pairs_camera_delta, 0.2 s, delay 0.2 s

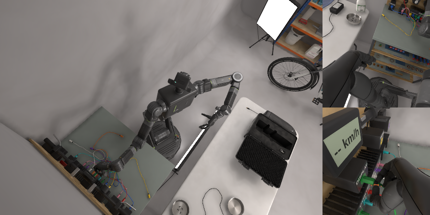R -482 501 1455, -45 76 47, -78 -59 20, 0, tips 17 36 106, 19 56 106, 7 44 67, -10 41 61, -22 41 54. L 350 115 1667, -76 0 65, 21 -95 24, 96, tips 15 12 123, 21 -106 124, 4 -106 125, -13 -107 122, -28 -104 102. Base. Camera 1720, 13 -47 -87

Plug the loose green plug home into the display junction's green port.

R: position x=+2 y=-4 z=+1 rotation rx=+0.2 ry=+0.2 rz=+0.0 grip=+10 thumb thumb_x=+0 thumb_y=-7 thumb_z=+1 index index_x=-1 index_y=+9 index_z=+1 middle middle_x=+0 middle_y=+0 middle_z=+8 ring ring_x=+0 ring_y=+0 ring_z=+3 little little_x=+0 little_y=-1 little_z=+4 | L: position x=+0 y=-1 z=+1 | base forward=+0 left=+0 turn_left=+0.0
